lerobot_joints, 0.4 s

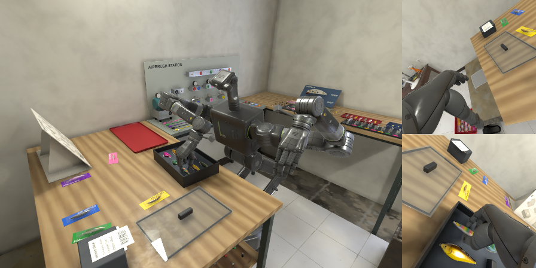R joints 128 4 -99 102 75 -84 102, 489 83 51, 0 0 -100, 100 -5 0, 9, tips 15 30 124, 15 65 126, 7 44 70, -10 41 63, -21 39 57. L joints 80 105 -21 110 100 -94 22, 351 491 217, 0 0 -100, -98 -17 0, 96, tips 15 12 123, 21 -106 124, 4 -106 125, -13 -107 122, -28 -104 102. Torso joints 128. Base. Camera 983 813 625, -57 -71 -41, -78 63 0
{"right_j1.pos": 128.5, "right_j2.pos": 4.3, "right_j3.pos": -99.2, "right_j4.pos": 102.1, "right_j5.pos": 75.4, "right_j6.pos": -84.5, "right_j7.pos": 101.8, "right_grip.pos": 10, "right_thumb_x.pos": 15.3, "right_thumb_y.pos": 30.0, "right_thumb_z.pos": 124.2, "right_index_x.pos": 15.4, "right_index_y.pos": 64.6, "right_index_z.pos": 125.8, "right_middle_x.pos": 6.7, "right_middle_y.pos": 44.2, "right_middle_z.pos": 69.9, "right_ring_x.pos": -9.8, "right_ring_y.pos": 41.0, "right_ring_z.pos": 63.3, "right_little_x.pos": -21.1, "right_little_y.pos": 39.0, "right_little_z.pos": 57.5, "left_j1.pos": 80.0, "left_j2.pos": 105.2, "left_j3.pos": -21.3, "left_j4.pos": 110.3, "left_j5.pos": 99.5, "left_j6.pos": -94.4, "left_j7.pos": 21.9, "left_grip.pos": 100, "left_thumb_x.pos": 15.1, "left_thumb_y.pos": 12.0, "left_thumb_z.pos": 123.1, "left_index_x.pos": 21.1, "left_index_y.pos": -105.7, "left_index_z.pos": 124.2, "left_middle_x.pos": 4.0, "left_middle_y.pos": -106.2, "left_middle_z.pos": 125.3, "left_ring_x.pos": -12.5, "left_ring_y.pos": -106.9, "left_ring_z.pos": 121.6, "left_little_x.pos": -28.1, "left_little_y.pos": -104.4, "left_little_z.pos": 102.2, "t1.pos": 128.2, "forward.pos": 0.0, "left.pos": 0.0, "turn_left.pos": 0.0}

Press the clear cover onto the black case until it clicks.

{"right_j1.pos": 129.0, "right_j2.pos": 4.5, "right_j3.pos": -98.5, "right_j4.pos": 101.8, "right_j5.pos": 76.2, "right_j6.pos": -85.0, "right_j7.pos": 101.2, "right_grip.pos": 10, "right_thumb_x.pos": 15.3, "right_thumb_y.pos": 29.1, "right_thumb_z.pos": 124.2, "right_index_x.pos": 14.9, "right_index_y.pos": 64.8, "right_index_z.pos": 125.8, "right_middle_x.pos": 6.5, "right_middle_y.pos": 44.1, "right_middle_z.pos": 73.5, "right_ring_x.pos": -9.8, "right_ring_y.pos": 40.0, "right_ring_z.pos": 65.8, "right_little_x.pos": -21.2, "right_little_y.pos": 39.1, "right_little_z.pos": 59.3, "left_j1.pos": 80.0, "left_j2.pos": 105.2, "left_j3.pos": -21.3, "left_j4.pos": 110.3, "left_j5.pos": 99.5, "left_j6.pos": -94.4, "left_j7.pos": 21.9, "left_grip.pos": 100, "left_thumb_x.pos": 15.1, "left_thumb_y.pos": 12.0, "left_thumb_z.pos": 123.1, "left_index_x.pos": 21.1, "left_index_y.pos": -105.7, "left_index_z.pos": 124.2, "left_middle_x.pos": 4.0, "left_middle_y.pos": -106.2, "left_middle_z.pos": 125.3, "left_ring_x.pos": -12.5, "left_ring_y.pos": -106.9, "left_ring_z.pos": 121.6, "left_little_x.pos": -28.1, "left_little_y.pos": -104.4, "left_little_z.pos": 102.2, "t1.pos": 128.1, "forward.pos": -0.1, "left.pos": 0.1, "turn_left.pos": 0.0}
